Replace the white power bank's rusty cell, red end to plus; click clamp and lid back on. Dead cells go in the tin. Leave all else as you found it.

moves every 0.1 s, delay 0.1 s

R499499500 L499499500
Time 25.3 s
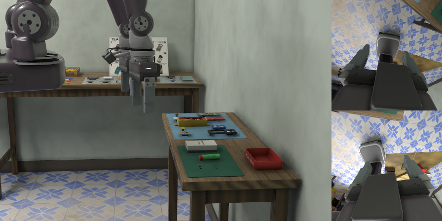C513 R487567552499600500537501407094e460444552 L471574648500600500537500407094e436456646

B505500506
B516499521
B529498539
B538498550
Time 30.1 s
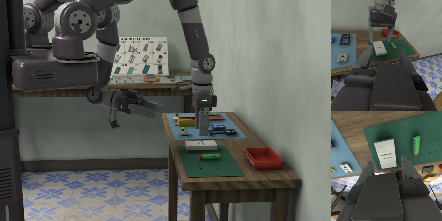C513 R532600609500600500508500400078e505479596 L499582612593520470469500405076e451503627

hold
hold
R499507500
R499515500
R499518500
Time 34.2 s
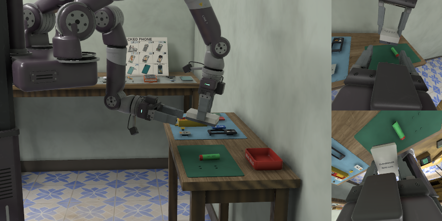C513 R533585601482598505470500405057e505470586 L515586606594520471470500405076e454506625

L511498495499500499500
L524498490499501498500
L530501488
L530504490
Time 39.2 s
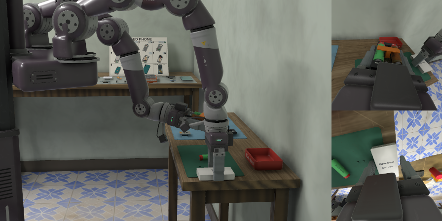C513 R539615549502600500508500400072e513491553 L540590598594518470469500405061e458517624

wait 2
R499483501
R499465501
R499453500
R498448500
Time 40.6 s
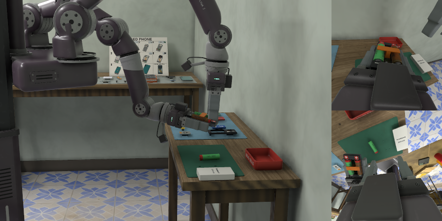C513 R537576574492600501489500401060e501461570 L540590598594518470469500405061e458517624

R494501555502512507500
R494501554502512507500
R495501547502510506500
R496500535501508504500
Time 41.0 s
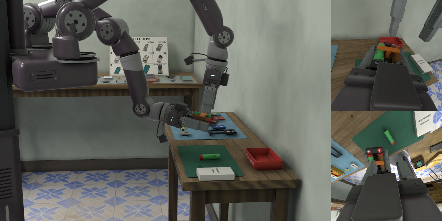C513 R535577593483598504475499403060e503464579 L540590598594518470469500405061e458517624

R497499519
R498499507
R499499502501500500500
hold
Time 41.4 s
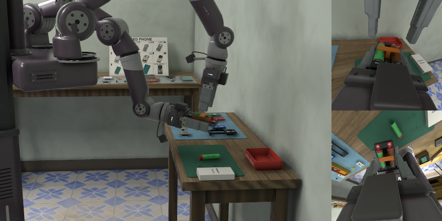C513 R534577600481598505470499405060e503466584 L540590597594518470469500405061e458517624

R498500500
R497506502
R495513503501500499500
R495514503
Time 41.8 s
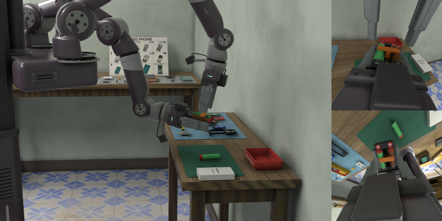C513 R534579601481598506470500405060e504467585 L540590598594518470469500405061e458517624

R496512501
R498506500
R498501500
hold
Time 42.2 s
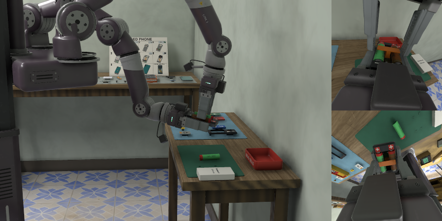C513 R533584601481598507470500405060e505470585 L540590598594518470469500405061e458517624

R498499501500500500460
R499499500500500500460
R499499500500500500460
R499499500500500500490
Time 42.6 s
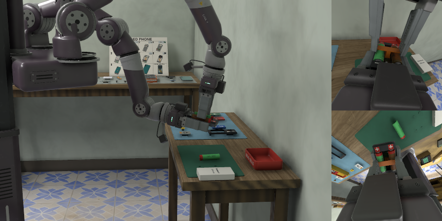C513 R533584601481598507470501405047e505470585 L540590598593518470469499405061e458517624

R498499501500500500490
R499499501500500500490
hold
R499499500
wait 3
R500492500
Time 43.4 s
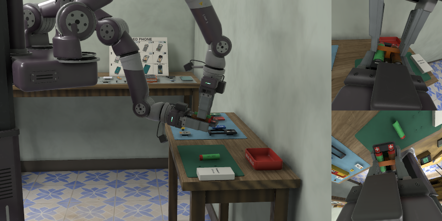C513 R533584601481598507469501405047e505470585 L540590598593519470469500405061e458517624

R502484500
R503476499
R504471496500499500500
R503481480499496498500
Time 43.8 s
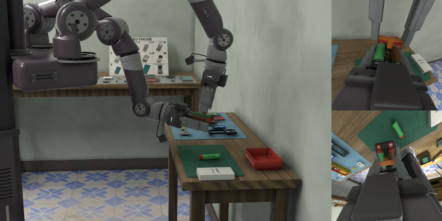C513 R535577600481598507470501405047e503467584 L540590598594518470469500405061e458516624

R503492463499492496500
R502499452499490495500
R502503448499489495500
R502506447499488494500
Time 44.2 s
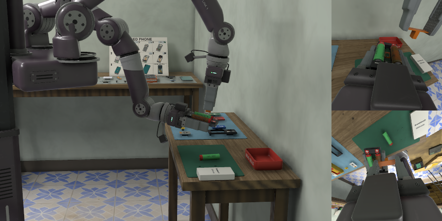C513 R536574584486599505481502402047e502462577 L540590597593518470469500405061e458517624

R502506447498488494500
R502506448498489494500
R501509449498489494500
R501520456499490494500
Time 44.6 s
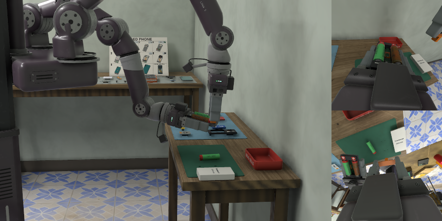C513 R538578559496600502500502400047e501462561 L540590598593518470469500405061e458517624

R501532466499492496500
R501543480499496497500
R500547493
R499542499
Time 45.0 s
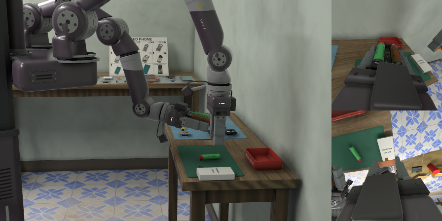C513 R539592549499600501507501400047e505471554 L540590597593518470469500405061e458517624

R498531501
R498516501
hold
hold
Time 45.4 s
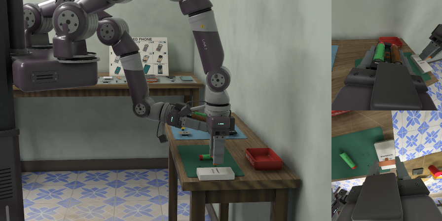C513 R539603549500600501507501400047e510482554 L540590598594518470469500405061e458516624

hold
R498506500
R497512500499500500500
R497511500
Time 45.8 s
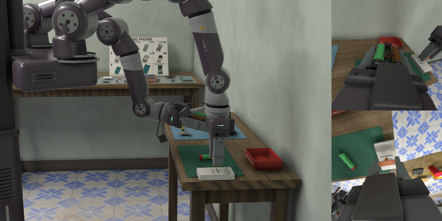C513 R538606549500600500507500400047e511484553 L540590598594518470469500405061e458517624

R499506501
hold
R499500500500499500513
hold
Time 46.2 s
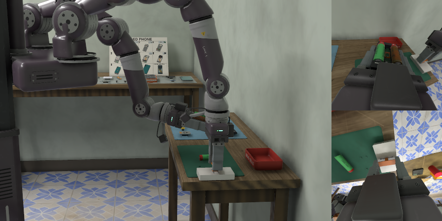C513 R538608550500600500508500400049e511486554 L540590598594518470469500405061e458517624

R499499500500500500500
hold
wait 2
R498482500
R498464500
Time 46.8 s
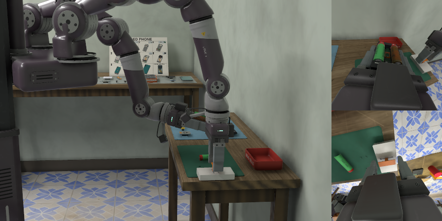C513 R538608549499600500508500400060e511486554 L540590598594518470469500405061e458517624

R498452500
R498447502500501500465
R498447509500502501500
R497452520500504503500
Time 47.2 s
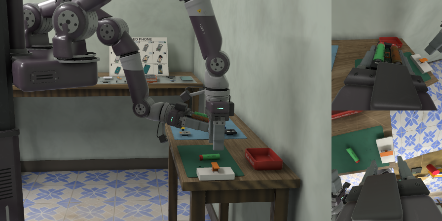C513 R538590550500600500507500400046e505471555 L540590598594518470469500405061e458517624

R495468536501508505500
R493485549501512507500
R492496555501513507500
R492501556501513507500
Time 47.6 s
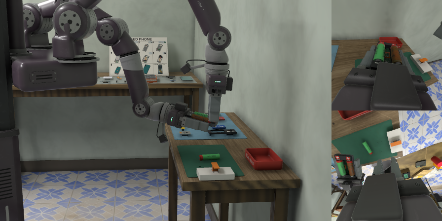C513 R536576566493600501494500400025e501461567 L540590598594518470469500405061e458517624

R492503556502513507500
R492502555502513507500
R493501548501511506500
R495501537501508504500
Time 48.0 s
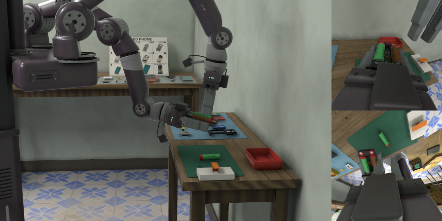C513 R534577587484599504477500403025e502464577 L540590598594518470469500405061e458517624

R496501520501505502500
R497500507
hold
R498499500501500500500
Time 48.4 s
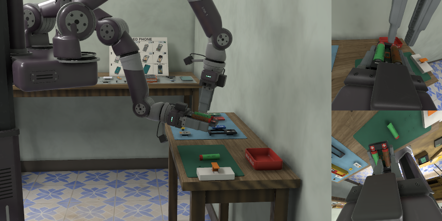C513 R533578597481598505470499405025e503466582 L540590598594518470469500405061e458517624

hold
hold
R498506501
R496514501
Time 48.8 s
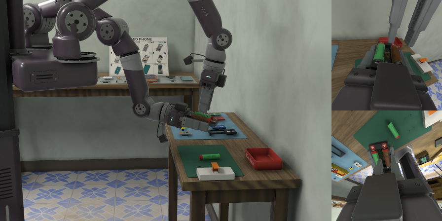C513 R533578597481598506470500405025e503467582 L540590598594518470469500405061e458517624

R495517501
R496515501
R497508501
hold
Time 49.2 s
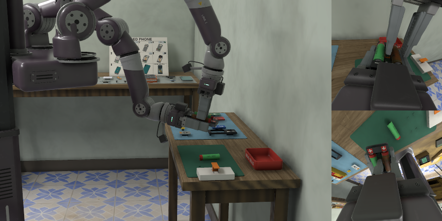C513 R532585597481598506470500405025e505470583 L540590598594518470469500405061e458517624

hold
R499499500500500500475
hold
hold
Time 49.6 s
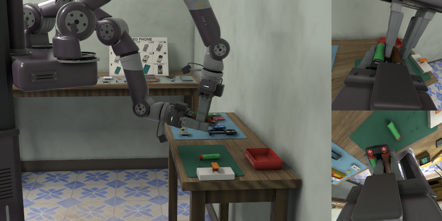C513 R531586597481598506470500405018e505471583 L540590598594518470469500405061e458517624

hold
hold
hold
R500492500
R503484499500500499500
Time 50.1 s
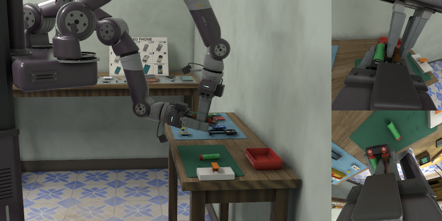C513 R531585597481598506470500405017e505471583 L540590597594518470469500405061e458517624

R511479495500498498500
R521480489499495497500
R533490482499492495500
R541501477499490494500
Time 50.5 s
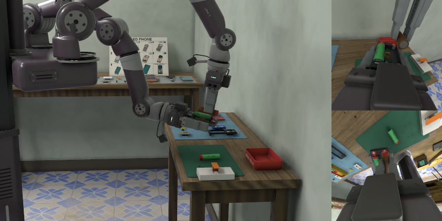C513 R538578594484599505475500403017e504467581 L540590598594518470469500405061e458517624

R545505476499489493500
R546505475499489492500
R545505475498489491500
R544506476498489491500
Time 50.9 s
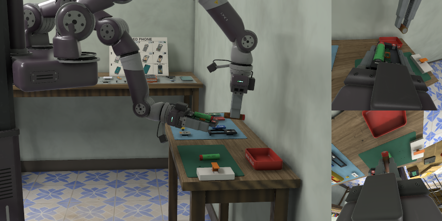C513 R558580583493600502491501400017e510475575 L540590598593518470469500405061e458516624

R543510477499489492500
R539518479499490493500
R527531486499494494500
R514541493499497496500
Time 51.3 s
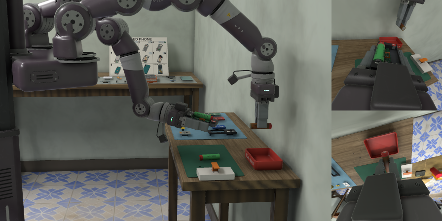C513 R577589573503600500506500400017e517493570 L540590597593519470469500405061e458516624

R504538498
R499529500
R498515501
R498504500
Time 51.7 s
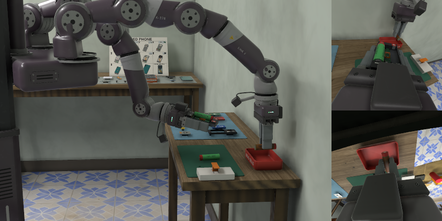C513 R578602572504600500507499400017e518504569 L540590598594518470469500405061e458516624

hold
hold
R498503511501500500500
R498508520
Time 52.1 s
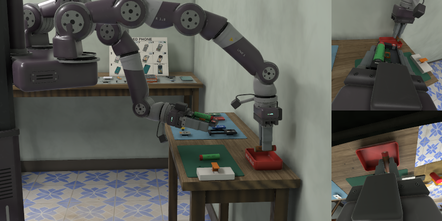C513 R578603574504600500507500400017e518506570 L540590597594518470469500405061e458516624

R498515516
R500520507
R500520502
R499514500
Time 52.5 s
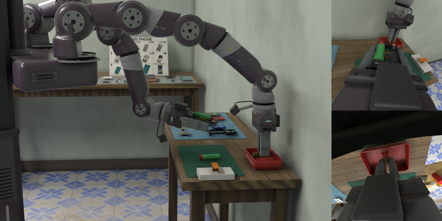C513 R578611578504600501507500400017e518515572 L540590598593518470469500405061e458516624

R498506500
R498500500500500499510
hold
hold
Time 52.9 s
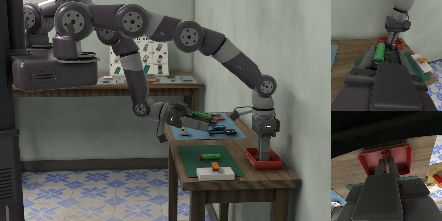C513 R578613578505600501507500400027e518517572 L540590598594518470469500405061e458516624

hold
hold
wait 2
R498484501
R497469501
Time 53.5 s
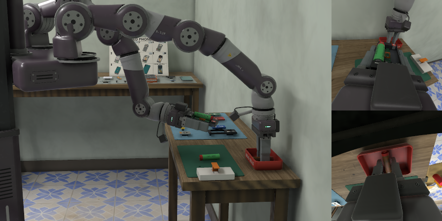C513 R578613578505600501507500400027e518514572 L540590598594518470469500405061e458516624

R497457500
R496451500
R495449501500500501500
R491451504500502502540
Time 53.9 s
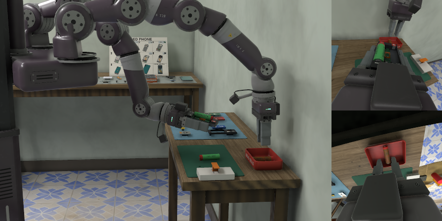C513 R578594578506600501507500400027e517495572 L540590598594518470469500405061e458517624

R478464512500507505540
R466478519501511508540
R458490524501513509500
R455499525501514510500
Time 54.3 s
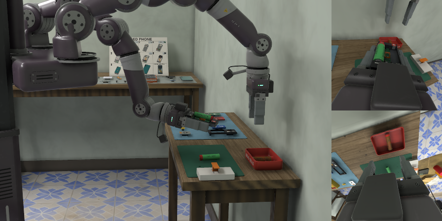C513 R570582583500600501498501400072e514484575 L540590598594518470469500405061e458517624

R455503525501514510500
R457503525502514510500
R464502520502512508500
R472501515501509506500
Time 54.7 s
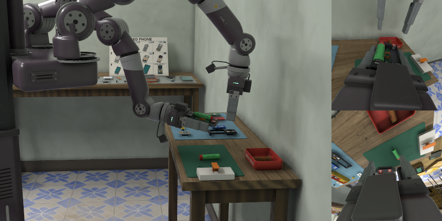C513 R550583594485599505476501403072e509477581 L540590598594518470469500405061e458517624

R484500509
R494499503500501502500
hold
hold
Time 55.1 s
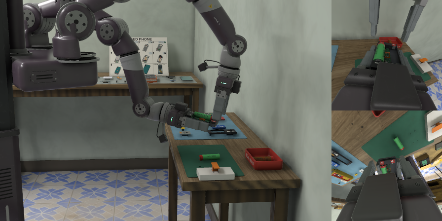C513 R545583597482598506470500405072e508476582 L540590598594518470469500405061e458517624

R497506501
R496512502
R496514502
R496513502
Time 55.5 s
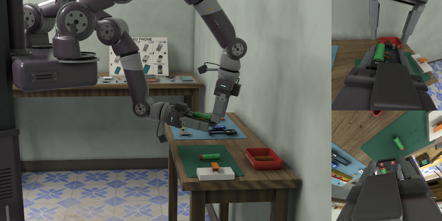C513 R544586597481598506470500405072e509478583 L540590598594518470469500405061e458517624

R497507501
hold
R498499500
R499499500500500500460
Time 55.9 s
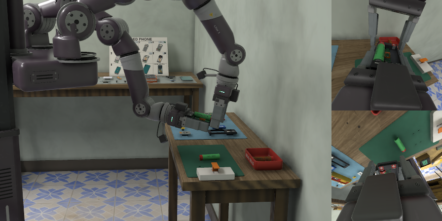C513 R544590598481598506470500405072e510480583 L540590598594518470469500405061e458517624

R499499500500500500460
R499499500500500500460
R498499501500500500490
R498498501500500500490
R498498500500500500490
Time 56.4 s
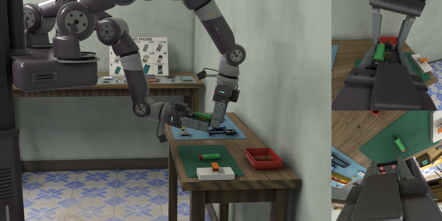C513 R544590598481598506470500405057e510481583 L540590598594518470469500405061e458516624

hold
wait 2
R499499501
hold
hold
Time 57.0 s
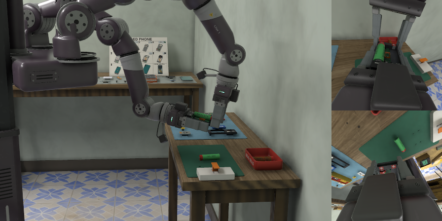C513 R544590598481598506470500405057e510481583 L540590598594518470469500405061e458516624

hold
L499498500500500499515
hold
hold
hold
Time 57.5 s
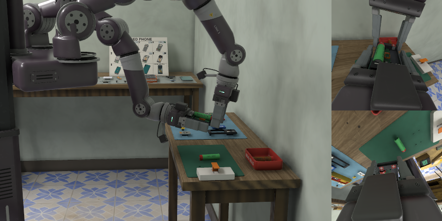C513 R544590598481598506470500405057e510481583 L540590598594518470469500405076e458517624

hold
hold
L483496505
L466493510
R498498500 L455490514
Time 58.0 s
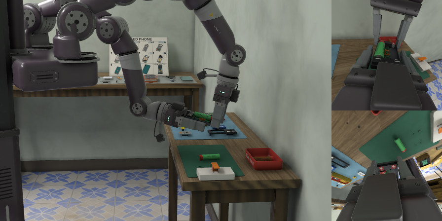C513 R544590598481598506470500405057e510481583 L533588600594518470469500405076e457513624

L452489518500499500500
L463489529500496500500
R499500501500500499500 L479490541500493499500
R500507504500496497500 L493491551500490499500
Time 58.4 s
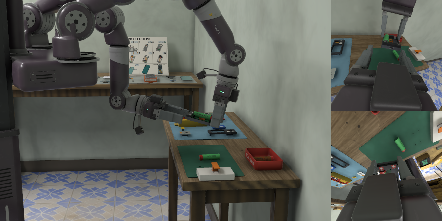C513 R543590598481598506470500405057e510481583 L518584612595519475474500403076e455506629

R500516508500491495500 L502492557500488499500
R500522511500488494500 L505492558500487499500
R500526513499486493500 L505492559500487499500
R500527513499485492500 L505492558500487500500
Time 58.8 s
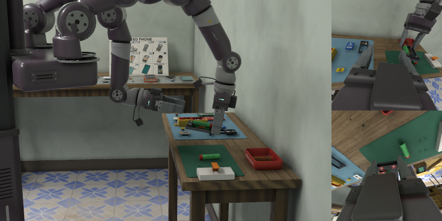C513 R544598601487599503484501401057e510485586 L520582633598518490490500401076e456503638

R501527513500485492500 L504492556500487500500
R500525512500487493500 L503493547500489500500
R500522510500489494500 L503495536500491500500
R499517506500493496500 L501497520
